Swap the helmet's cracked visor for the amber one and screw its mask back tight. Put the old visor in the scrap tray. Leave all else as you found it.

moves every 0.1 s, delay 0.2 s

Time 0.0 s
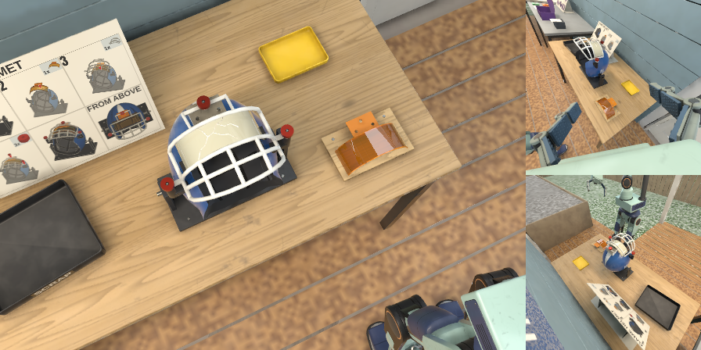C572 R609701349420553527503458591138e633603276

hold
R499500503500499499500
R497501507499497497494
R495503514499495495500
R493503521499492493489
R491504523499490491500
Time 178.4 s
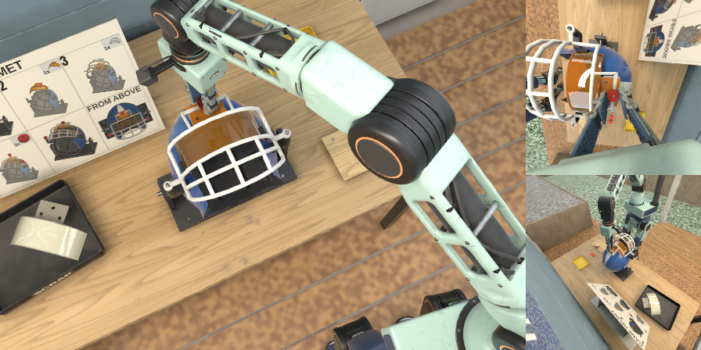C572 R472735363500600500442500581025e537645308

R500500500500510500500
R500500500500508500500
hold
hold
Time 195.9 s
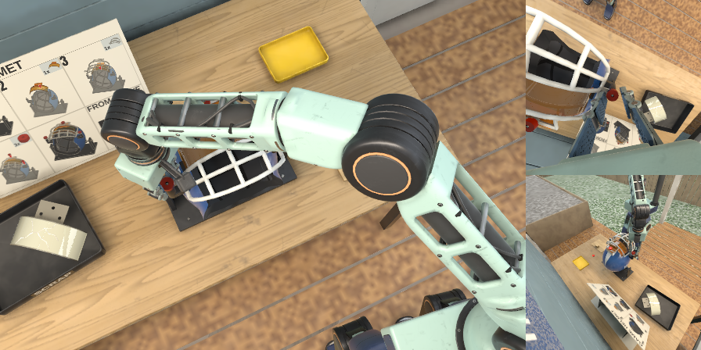C572 R455744326500600500457500410032e534644303

R500500500500441500500
R500500501501440500500e505509514
R500500501501441500500
R500500500500442500500
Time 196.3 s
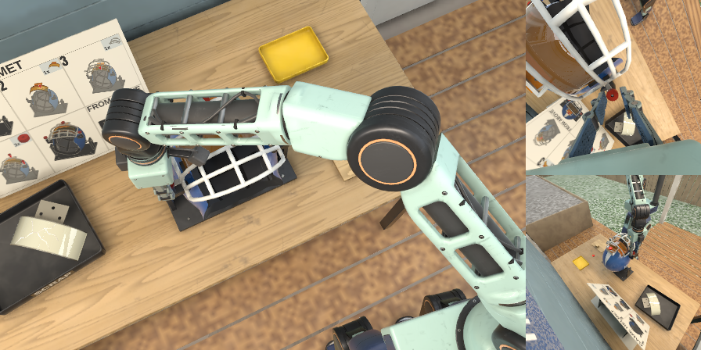C572 R455744326500600500526500403032e535646307

R500500500500441500500
R500500500500445500500
R500501500500466500500
R500500500500488500500
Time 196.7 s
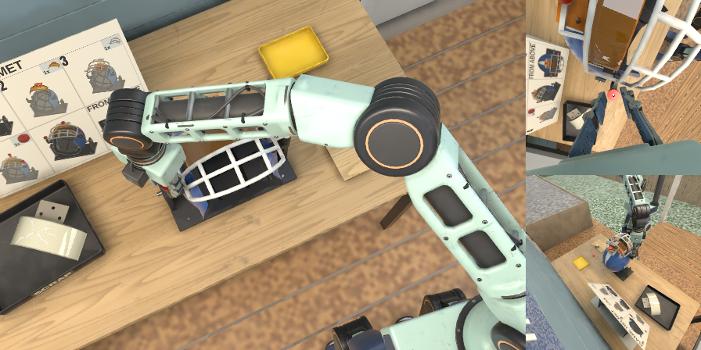C572 R455744326500600500591500458032e538649312

hold
hold
R500500500500501500468
R500500500500506500500
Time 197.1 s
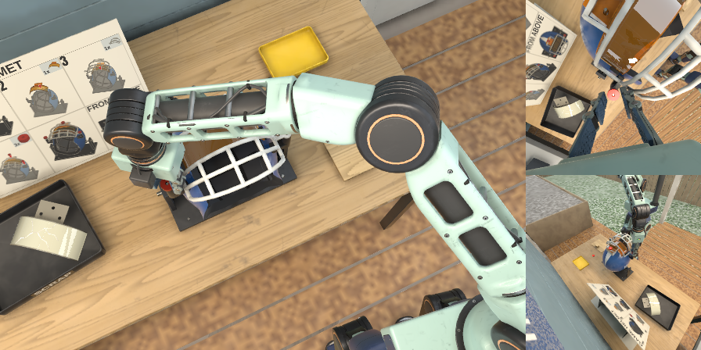C572 R455744326500600500597500477032e538650313

R500500500500526500500
R499500500500548500500e497494493
R500500500500557500500
R500500500500558500500
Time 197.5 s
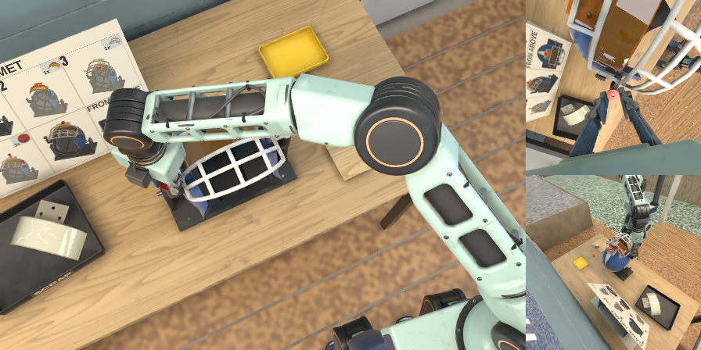C572 R455744326500600500582500442025e538649311

R500500500500559500500
R500500500500559500500
R500501499500559500500
R500501499500556500510
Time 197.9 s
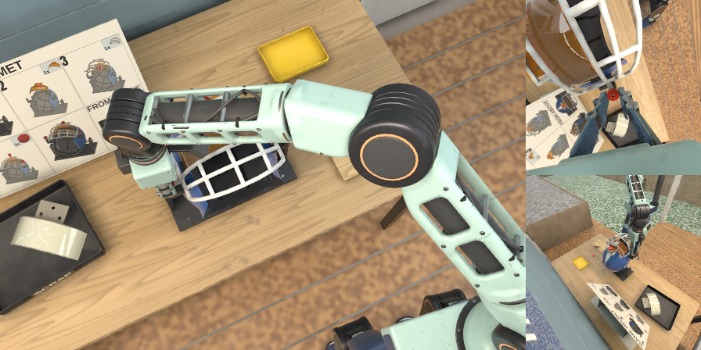C572 R455744326500600500518500402024e536646308

R500500499500533500507e498499496
R500500499500507500500
R501500501500476500500
R500500500500452500500
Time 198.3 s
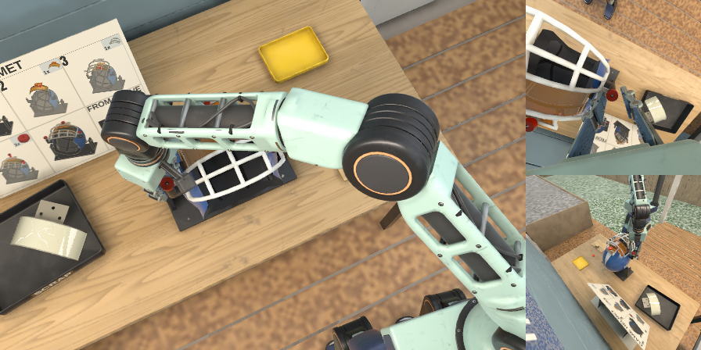C572 R455744326500600501457501410034e534644303

R500500500500442500500
R500500500500441500500
R500500501500442500500
R500500500500441500500
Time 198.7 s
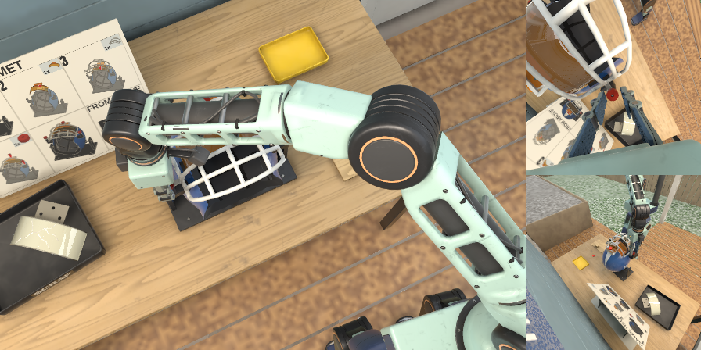C572 R455744326500600500525500403031e536646307

R500500500501441500500
R500500500501445500468
R500500500500466500500
R500500501500493500500
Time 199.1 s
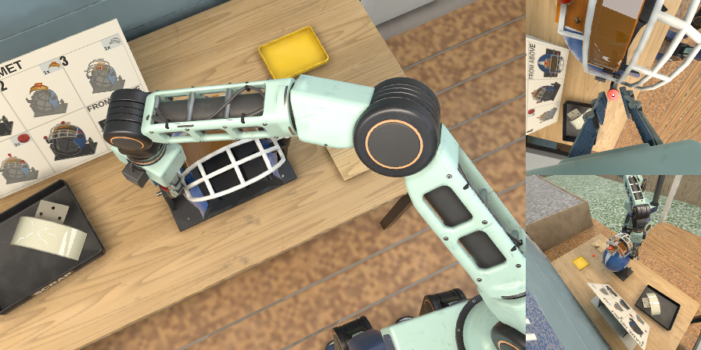C572 R455744326500600501590500457030e538649312

R500500501500525500500e499498499
R499500500500548500500
R500500500500557500500
R500500500500559500500
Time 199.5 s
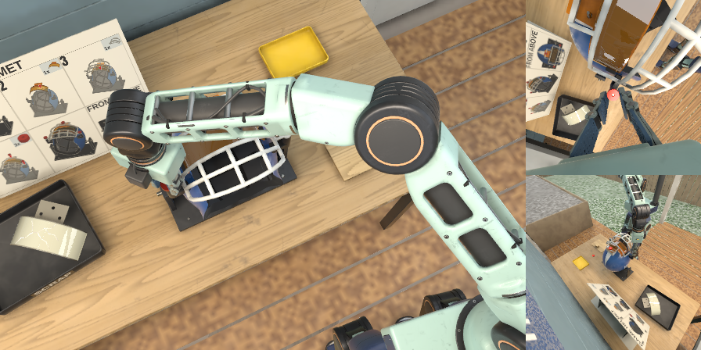C572 R455744326500600500587500452024e538650313

R500500500500560500500
R500500500500559500500
R501500499500558500500
R501500499500555500510e496496491
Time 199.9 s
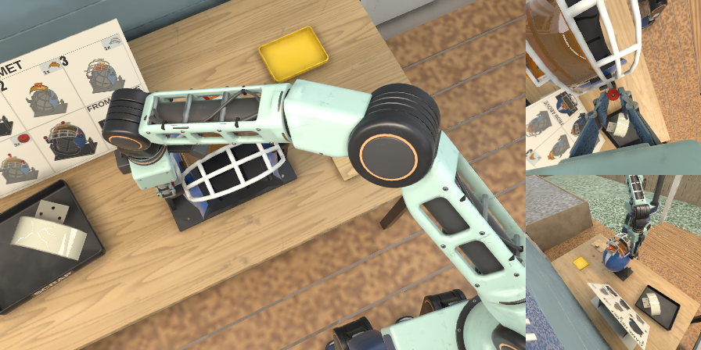C572 R455744326500600500518500402024e536646308

R501500499500534499508
R500500499500507500500
R500500500500476500500
R500500500500452500500
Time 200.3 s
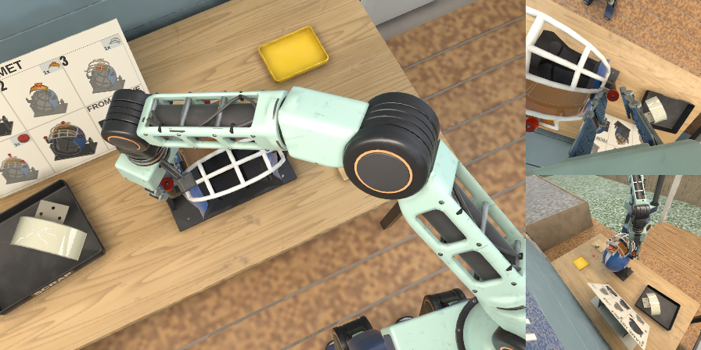C572 R455744326501600500457501410032e534644304

R500500500500442500500
R500500500500441500500
R500500500500441500500
R500500500500441500500
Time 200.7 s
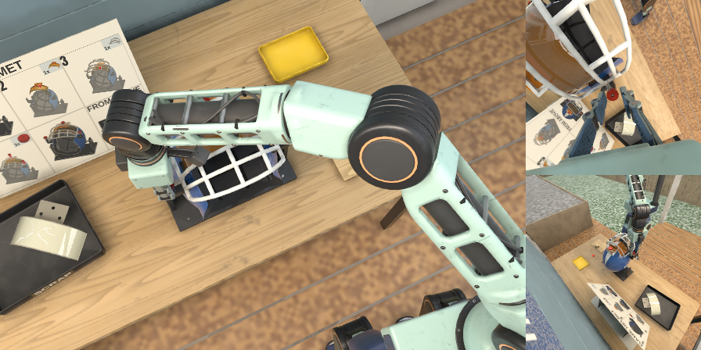C572 R455744326500600500525500403032e536646307

R500500500500441500500
R500500500500446500467
R500501500500467500500
R500500501501493500500
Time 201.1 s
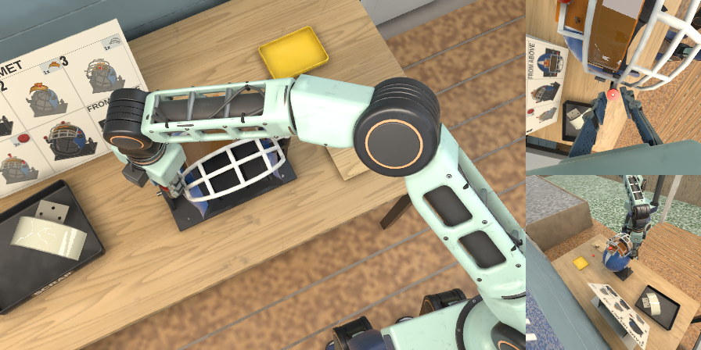C572 R455744326501600500590500457032e538649312

R500500500500524500500e499498498
R499500500500547500500
R500500500500558500500
R500500500500559500500
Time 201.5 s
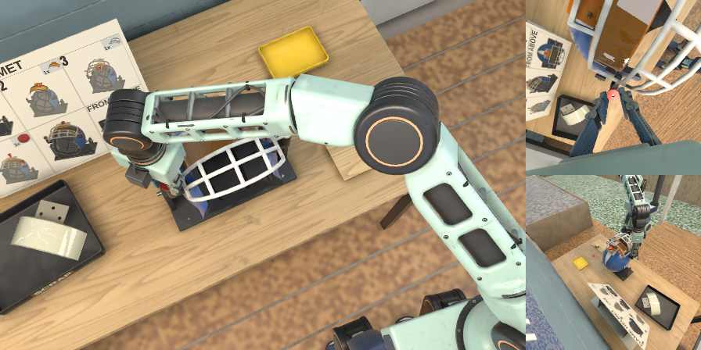C572 R455744326501600500582499443024e537649312

R500500500500559500500
R500500500500559500500e496494490
R500500499500559500500
R500500499500555500510
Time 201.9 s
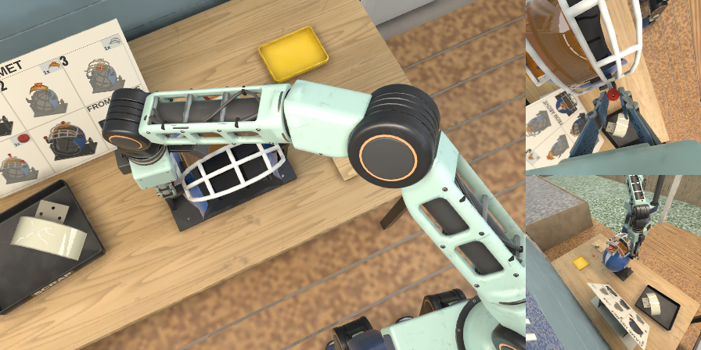C572 R455744326500600500507500400024e535646307

R500500499500534500507
R500500499500507500500
R500500500500476500500
R501500500500452500500
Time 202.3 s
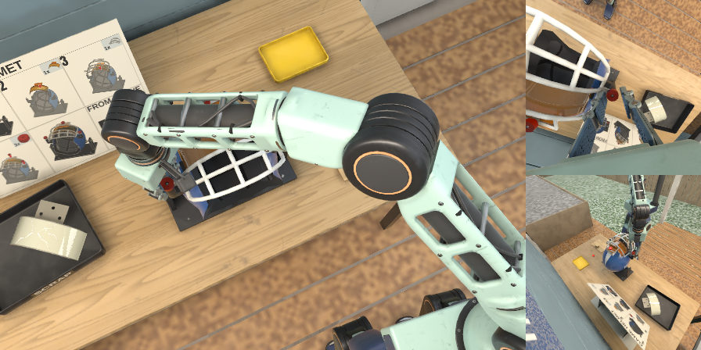C572 R455744326500600500457500410031e534644304

R501500501500442500500
R500500500500440500500
R499500500500441500500
R500500500501442500500e505509513
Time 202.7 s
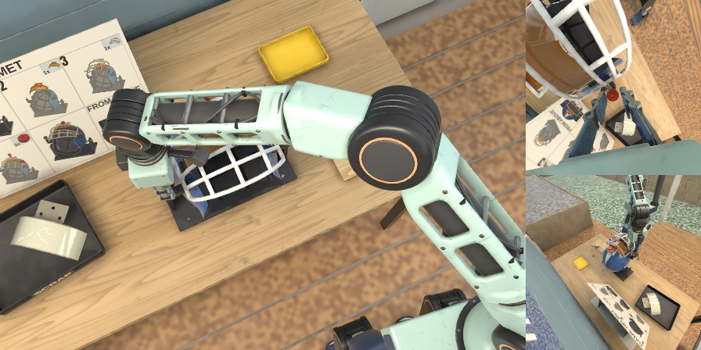C572 R455744326500600500525500403031e536646307

R500500501501441500500
R500500500500445500468
R500500500500466500500
R500500500500493500500
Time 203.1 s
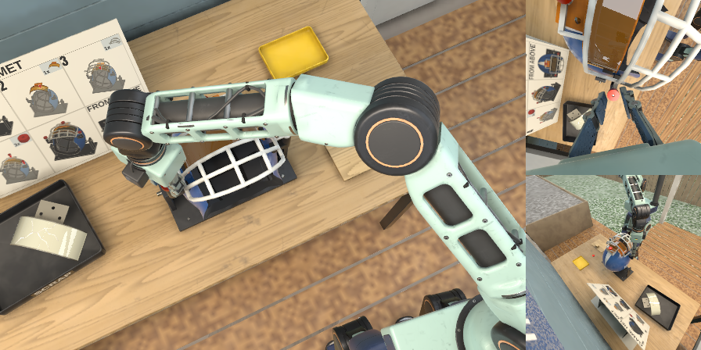C572 R455744326500600501590500457031e538650312

R499500501500524500500
R500500501500548500500
R500500500500558500500
R500500500500559500500
